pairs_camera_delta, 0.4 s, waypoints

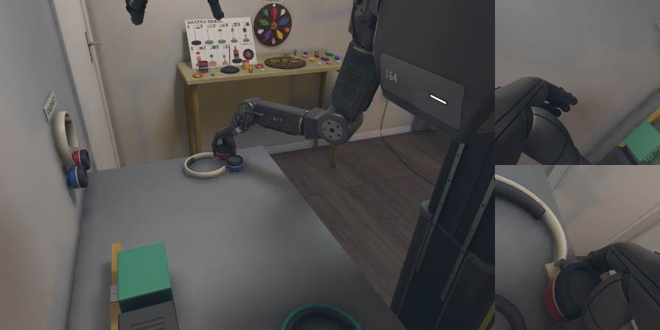R -79 -39 1190, -1 86 51, -87 -26 43, 45, tips 13 9 104, 20 67 105, 5 66 104, -8 37 46, -19 35 43. L -86 -191 435, 0 86 51, 97 -12 20, 81, tips 13 10 103, 18 -89 104, 3 -90 105, -11 -90 102, -24 -88 86. Base. Camera 587, 0 -86 -51

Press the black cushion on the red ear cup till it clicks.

R: position x=+1 y=+14 z=+5 rotation rx=-0.4 ry=+0.0 rz=-0.2 grip=-15 thumb thumb_x=+1 thumb_y=+17 thumb_z=-2 index index_x=-1 index_y=-7 index_z=-1 middle middle_x=+0 middle_y=-4 middle_z=-1 ring ring_x=+0 ring_y=+0 ring_z=+0 little little_x=+0 little_y=+0 little_z=+0 | L: position x=-1 y=+0 z=+0 rotation rx=-0.1 ry=+0.0 rz=-0.1 | base forward=+0 left=+0 turn_left=+0.0
